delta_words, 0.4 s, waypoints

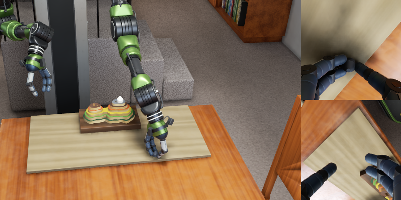R -408 929 1508, 15 95 -26, 44 17 88, 47, tips 0 -32 145, 12 32 147, -12 32 147. L 64 1065 1302, 0 100 0, 65 0 -76, 12, tips 0 14 144, 12 -15 146, -12 -14 146. Camera 1096, 2 54 84, 100 -4 0

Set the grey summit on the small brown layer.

R right 0 close 1t500500500i500500500m500500500 L left 2 up 19 away 2 tipaway 0 close 12t500492497i500508497m500507498
